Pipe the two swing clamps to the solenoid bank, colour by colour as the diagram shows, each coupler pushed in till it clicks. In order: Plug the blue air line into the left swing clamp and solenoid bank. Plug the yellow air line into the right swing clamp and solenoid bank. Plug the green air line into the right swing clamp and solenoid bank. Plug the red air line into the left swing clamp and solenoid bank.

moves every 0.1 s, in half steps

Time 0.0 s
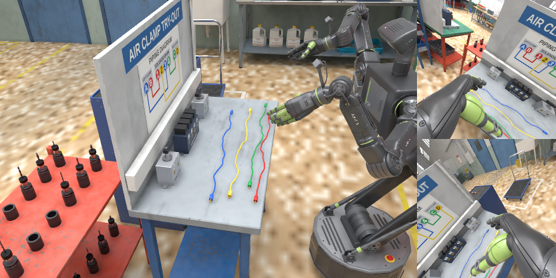C534 R594653658416541464470520593096t515488623i521606624m504606625r487607622l472604602e680625715 L558657536465557574583482553096t515512623i521394624m504394625r487393622l472396602e636684486

R502498499 L502498499
R503494501 L503494501
R503482501e500484500 L503482501e500484500
R503466501e498466501 L503466501e502466499
R502452499e500456500 L502452499e500454500
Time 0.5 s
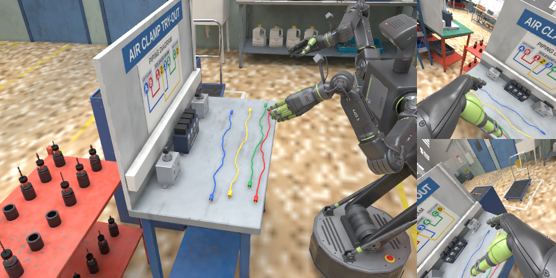C534 R594648658416541464470520593096t515488623i521606624m504606625r487607622l472604602e680622715 L558652537465557574583482553096t515512623i521394624m504394625r487393622l472396602e635680486

R502446499e504456499 L502446499e497452503
R503450501e502458499 L503450501e497456503
R503458501e500458500 L503456501e500458500
R503458501e500458500 L503456501e500458500
R502456499e500458500 L502454499e500458500
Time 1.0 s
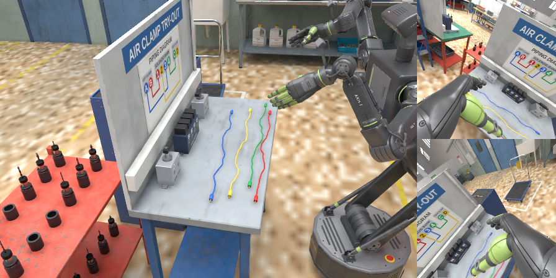C534 R594635658416541464470520593096t515488623i521606624m504606625r487607622l472604602e681610715 L558639537465557574583482553096t515512623i521394624m504394625r487393622l472396602e635668487

R502458499e500460500 L502458499e500460500
R504464501e498462501 L504466501e503466497
R504476501e496466501 L504476501e505474496
hold
hold
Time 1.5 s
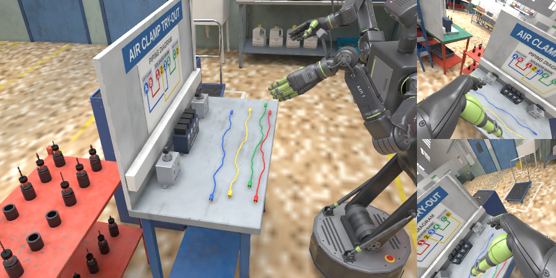C534 R594629658416541464470520593096t515488623i521606624m504606625r487607622l472604602e680601715 L558633536465557574583482553096t515512623i521394624m504394625r487393622l472396602e636660486

hold
hold
hold
B501501499
B508503495
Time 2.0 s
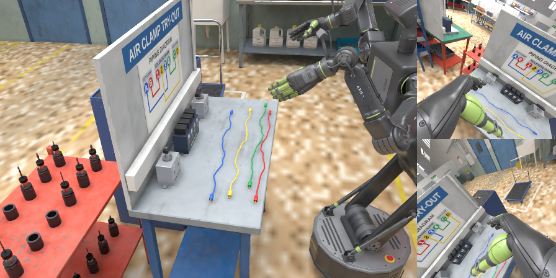C534 R594629659416541465470520593096t515488623i521606624m504606625r487607622l472604602e680601715 L558633537465557574583482553096t515512623i521394624m504394625r487393622l472396602e635660486

B518506488
B528510482
B537514476
B544516471
B550517467
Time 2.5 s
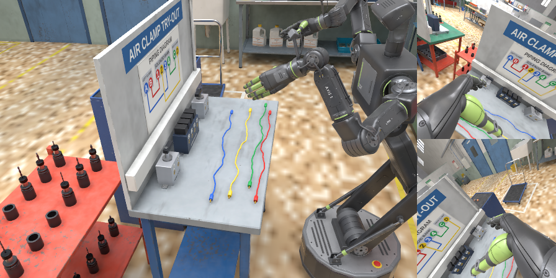C534 R581629659413541472479520596096t515488623i521606624m504606625r487607622l472604602e672601709 L534633541472557577587482546096t515512623i521394624m504394625r487393622l472396602e611660485

B554519465
B554519465
B553519465
B551518466
B547516469
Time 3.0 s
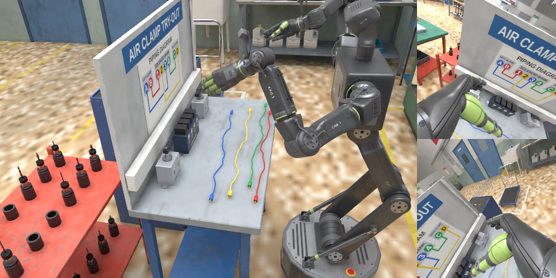C534 R560629663410541484492520598096t515488623i521606624m504606625r487607622l472604602e658601700 L498633552482557580592482533096t515512623i521394624m504394625r487393622l472396602e567660486

B540514474
B532511479
B522508485
B512505492
hold
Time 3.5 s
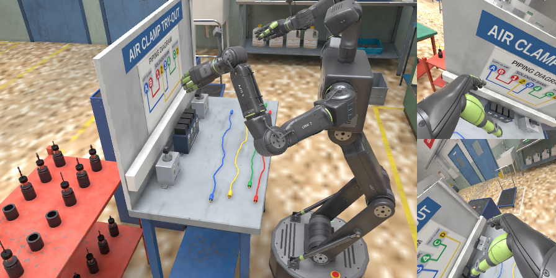C534 R551629666410541489498520598096t515488623i521606624m504606625r487607622l472604602e651601697 L482633559487557581594482528096t515512623i521394624m504394625r487393622l472396602e543660489

hold
hold
hold
hold
hold
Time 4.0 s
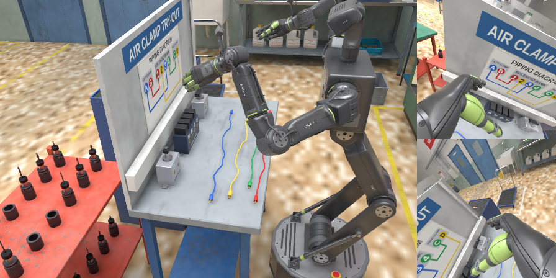C534 R551629666410541489498520598096t515488623i521606624m504606625r487607622l472604602e650601696 L483633559487557581594482528096t515512623i521394624m504394625r487393622l472396602e544660489

hold
hold
hold
hold
hold
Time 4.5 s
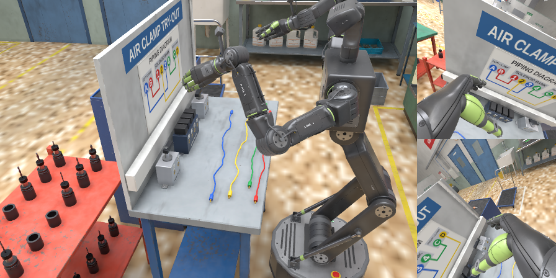C534 R552629666409541489497520598096t515488623i521606624m504606625r487607622l472604602e650601696 L483633559487557581594482528096t515512623i521394624m504394625r487393622l472396602e543660489

Li498500500m500512501r500507501l500501500
Li496500500m500543488r500533498l502518507
Li495500500m501559464r502562474l505549500
Lm502546454r502556453l507563475
Li498500500m502522464r503533451l505546453
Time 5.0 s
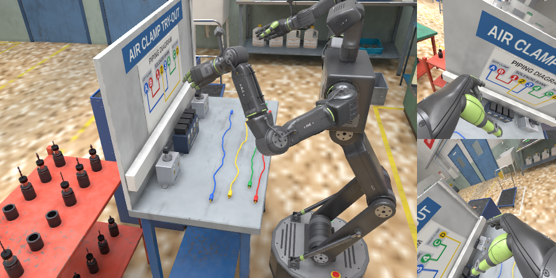C534 R551629666410541489498520598096t515488623i521606624m504606625r487607622l472604602e650601696 L483633559487557581594482528072t515512623i516396624m505454587r490457588l477455593e543660489

Lm501505484r502508471l503518460
Lm501502493l500501479
Lm500500495l501500496
Rm500499500 Lr500499496l501499496
Ri498500500m500488501r500494501l500499500
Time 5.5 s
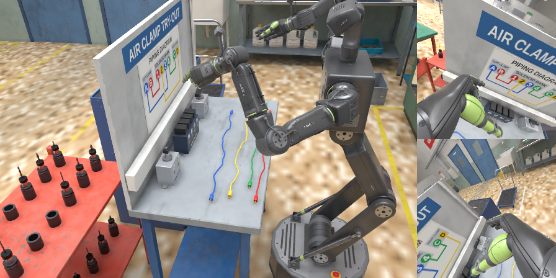C534 R551629666410541489497520598096t515488623i521606624m504606625r487607622l472604602e650601696 L483633559487557581594482528072t515512623i516395624m506456574r490460568l479461561e543660489

Ri496500500m500457488r500467498l502482507
Ri495500500m502442464r502438474l505451500
Rm502454454r502443453l507437475 Lr500500499
Ri498500500m502478464r503467451l505454453
Rr502492471l503482460
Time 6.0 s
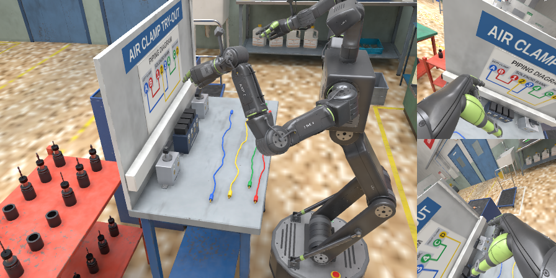C534 R551629666410541489497520598071t515488623i516604624m506544580r490540575l478537573e650601696 L483633559487557581594482528072t515512623i516395624m506456574r490460566l479461559e543660489

Rm500498493l500499479
Rm500500495l501500496
Rr500501495l501501496
R502502499497500499500
R499510498491498497500r500501497
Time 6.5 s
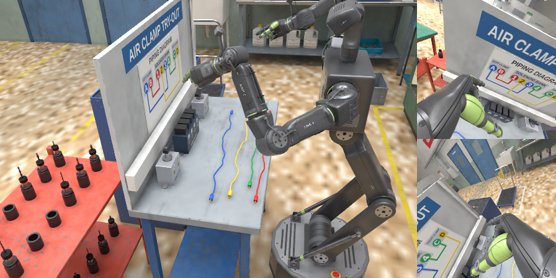C534 R551630666410542488497522598072t515488623i516605624m506544574r490540566l479539560e650601696 L483633559487557581594482528072t515512623i516395624m506456574r490460566l479461559e543660489

R499518496484496497500e502508508
R498524494477494495500e506510506
R498528492470494493500e506516511
R496534489464492493500e504522513
R494536483458492493500e506524517
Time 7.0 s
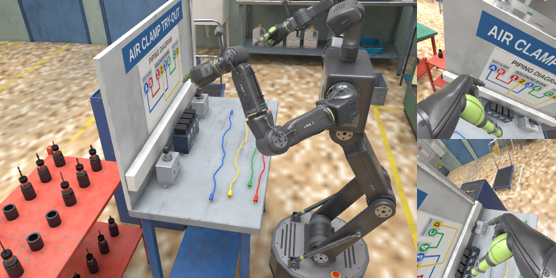C534 R550638663414541471494548588072t515488623i516605624m506544574r490540566l479539559e651605699 L483633559487557581594482528072t515512623i516395624m506456574r490460566l479461559e543660489

R493534477449492492500e506526517
R491530473441492494500e507534521
R490522470434492498500e507540523
R488512468429494500500e506542523
R484500471423496504500e504546524
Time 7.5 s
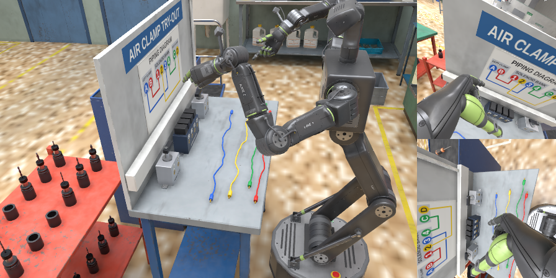C534 R546644654417517446491590543072t515488623i516605624m506544574r490540566l479539559e653614705 L483633559487557581594482528072t515512623i516395624m506456574r490460566l479461559e543660489

R479488480416500507500e504550524
R473478494413506510500e502554525
R466470513409512513500e499558523
R461468534406518514500e497560522
R456472559405528512500e494564521
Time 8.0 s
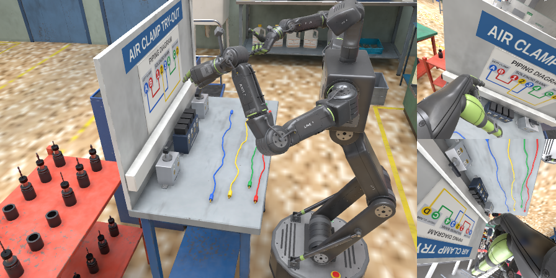C534 R536635659413465465479590461072t515488623i516605624m506544574r490540566l479539559e653629711 L483633559487557581594482528072t515512623i516395624m506456574r490460566l479461559e543660489

R454486585407536512500e491564518
R453510608408542509500
R458538623411550504500e485566513
R465572631415556496500e482562510
R477612634418562489500
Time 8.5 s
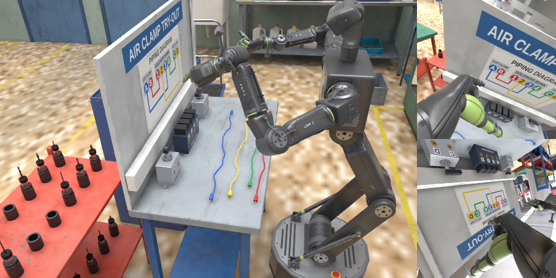C534 R524646695417463541447534422072t515488623i516605624m506544574r490540566l479539559e650647715 L483633559487557581594482528072t515512623i516395624m506456574r490460566l479461559e543660489

R492646625426566480500
R512674606432566472500e478562503
R533694582439564463500e477556499
R547694554446564459500e470560497
R544672524446560465500e458568493
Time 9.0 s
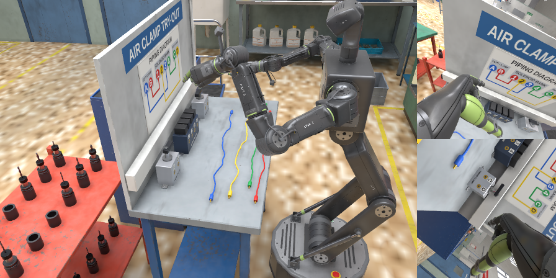C534 R531699720458524587413517453072t515488623i516605624m506544574r490540566l479539559e643664716 L483633559487557581594482528072t515512623i516395624m506456574r490460566l479461559e543660489

R513612496446556484500e439570488
R481562473450550502500e425570483
R463530457455544511500e417558479
R460518450459540509500e417544477
R462510443465536507500e415532473
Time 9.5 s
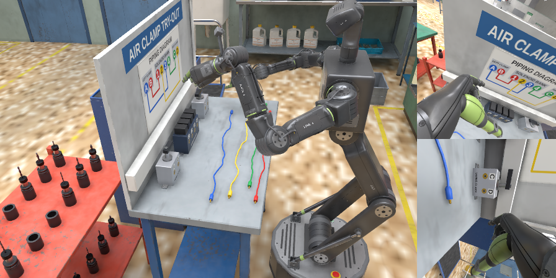C534 R526716710493563577400501490072t515488623i516605624m506544574r490540566l479539559e623680711 L483633559487557581594482528072t515512623i516395624m506456574r490460566l479461559e543660489

R465504440470532506500e419524472
R467496439474528504500e423516471
R472492440480522502500e429510471
R476490445484520501500e438504472
R481488449485518501500e445500474
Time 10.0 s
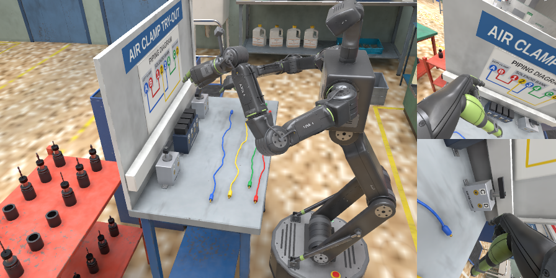C534 R518716693508578562401499514072t515488623i516605624m506544574r490540566l479539559e604684703 L483633559487557581594482528072t515512623i516395624m506456574r490460566l479461559e543660489

R486486456490514501500e455498477
R488488464492510501500e462496481
R493488473494508500500e472496484
R496490480496506501500e479498488
R498494488498504501500
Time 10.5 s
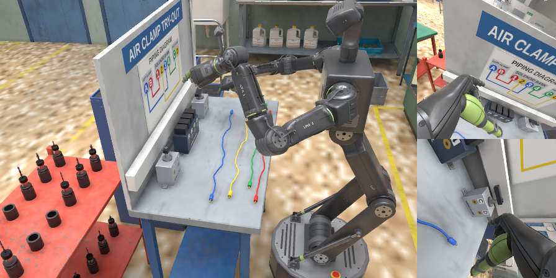C534 R515713685513582556403500522072t515488623i516605624m506544574r490540566l479539559e594683698 L483633559487557581594482528072t515512623i516395624m506456574r490460566l479461559e544660489

hold
hold
R503498501
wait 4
R504496501
hold
hold
hold
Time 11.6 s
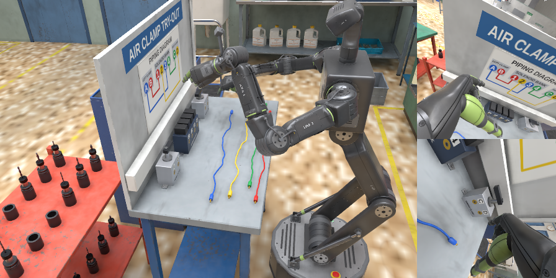C534 R516713685513582556403500523072t515488623i516605624m506544574r490540566l479539559e594683698 L483633559487557581594482528072t515512623i516395624m506456574r490460566l479461559e543660489

R503496501t500510501i499490501 L504514492492504501500t500490501i499510501
R503492501t500512501i499489501 L505532484482506502500t500488501i499511501
R502494499t500513501i500487501 L505548477473508502500t500487501i500513501
R502498499t500512500i500487500 L506556473469512502500t500488500i500513500
R502504499t500513500i500487500 L507560470467512502500t500487500i500513500
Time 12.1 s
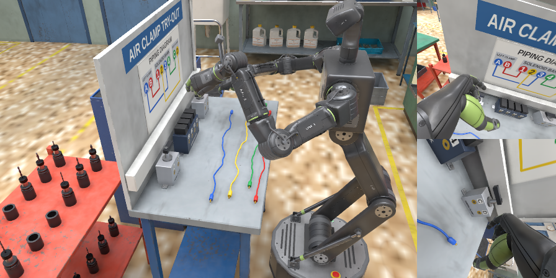C534 R516712685513582556403500523050t515502624i515590625m506544574r490540566l479539559e594683698 L484643554491571570596488524050t515498624i515410625m506456574r490460566l479461559e546661485

R502508499t500513500i500488500 L507562470465512503500t500487500i500512500
R502510499t500512500i500488500 L507562470465512503500t500488500i500512500
R503510501t500511500i500488500 L506562473465512503500t500489500i500512500
R503510501t500509500i500488500 L506562473465512503500t500491500i500512500
R503510501t500509500i500495500 L508564472465512503500t500491500i500505500
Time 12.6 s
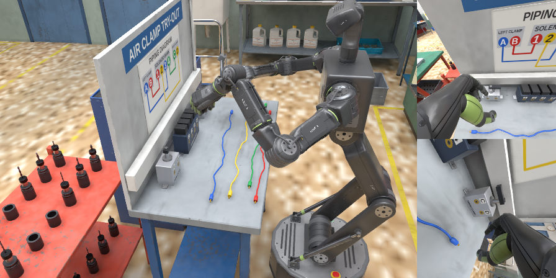C534 R516716685513582556403500523022t515520624i515571625m506543574r490540566l479539559e594684698 L485662545496590543599497515022t515480624i515429625m506456574r490460566l479461559e551664480

R502508499t500504500i500495500 L506562475467512502500t500496500i500504500
R502508499t501510498i502487497m500500499r500500499l500500499 L506564475467512502500t501490498i502512497m500500499r500500499l500500499
R502510499t500503500i500498500m500500501l500499500 L506564475467510502500t500497500i500502500m500500501r499500500l500501500
R502510499t501515496i502486496m500500499r500500498l500500499 L506564475465510503500t501485496i502514496m500500499r500500499l500500499
R503508501498500501500t500498501i499504501m500500501r499500500l500500501 L506566475465512503500t500502500i499496501m500500501r500500501l500500501e515504487
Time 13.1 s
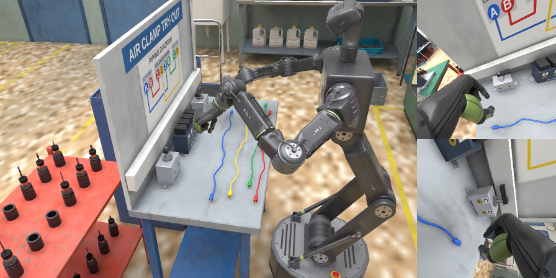C534 R516719685513582556403500523008t516530624i516562624m506543574r490540565l479539559e595686697 L487681536497599513600502505008t516470624i516437624m506457574r490460566l479461559e555667476

R503508501i499504501r500500501 L508566474467512502500t500503501i499496501
R503508501t499493502i498509502r500500501 L509566476467512502500
R504510499 L507568477465512503500
R502510499 L505568477465512503500
R502510499 L505568477467512502500
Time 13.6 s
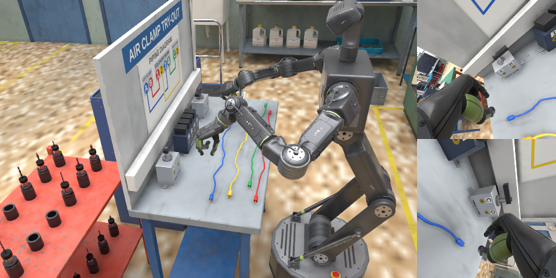C534 R516722685513582556403500523013t515527624i515566625m506544574r490540566l479539560e596687697 L488700528495598480600504491013t515473624i515434625m506456575r490460567l479461560e558670474

R503510501 L508568479467512502500r500500499
R503508501 L508570480465510503500
R503508501 L507570483466510505500
R502508499 L505568484468512504500
R502506499 L505556490473510502500
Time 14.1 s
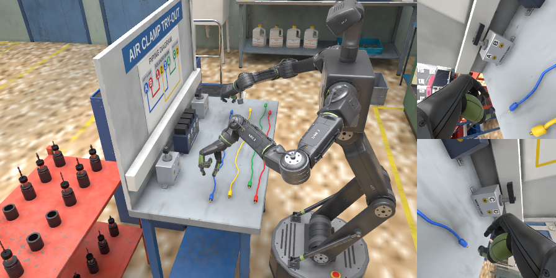C534 R516725685513582556403500523013t515527624i515566625m506544574r490540566l479539560e596688697 L489720521488587451598502479013t515473625i515434625m506456575r490460566l479461560e560676475

R502504499 L504542494482506502500
L504520499490502501500
hold
R503498501
hold
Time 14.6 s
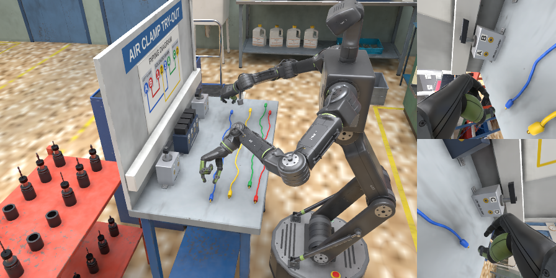C534 R516725685513582556403500523013t515527624i515566625m506544574r490540566l479539560e596688696 L490725520486582444597500477013t515473625i515434625m506456575r490460566l479461560e559679476

hold
hold
hold
L502496499
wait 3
R506514500500498500500 L504514499
R511530501501496502500 L507532496500496500500
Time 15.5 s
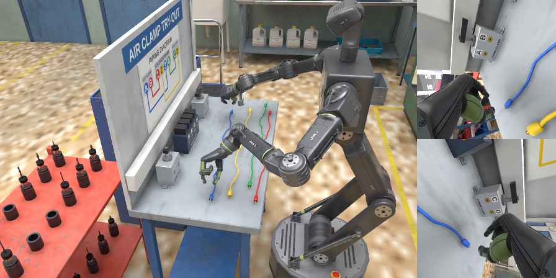C534 R516728685513582556402500522013t515527624i515567625m506544574r490540566l479539560e597688697 L490728520487582444597500477013t515473625i515434625m506456575r490460566l479461560e560679476

R513542500501494502500 L507544496e501512504
R511544501500494500500 L507548496499496498500
R509546501500496500500 L505548496500496500500
R506544500501496502500 L505548496500496500500
R506534498 L503536497
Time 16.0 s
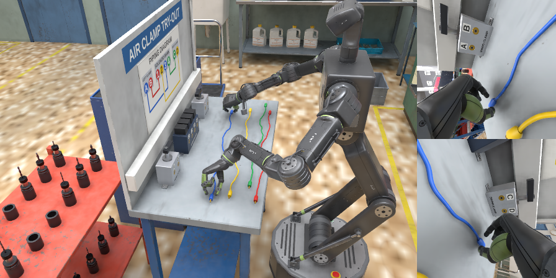C534 R518740685509582557402499517013t515527624i515567625m506544574r490540566l479539560e601693696 L491741519490582443598499481013t515473625i515434625m506456575r490460566l479461560e560683478

R504522499 L502520499
L502508499
R503502501
L503498501
hold
Rt501506500i500496500 Lt500494500i500504500
R503500503
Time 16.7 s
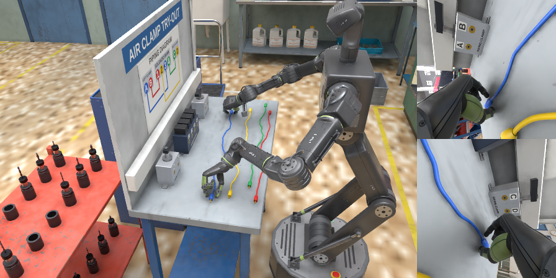C534 R518742685509582557402499517012t514527624i515566625m506544574r490540566l479539560e601694696 L491743519490582443598499481012t515472625i515434625m506456575r490460566l479461560e561685478

Li500505500
R503500503t501505500i501495500 Lt500495500i500505500
Rt501505500i501495500 Lt500495500i500505500
Rt501505500i501495500 Lt500499500i501506500
Rt501501500i500497500 Lt501489496i502512496m500500499r500500499l500500499
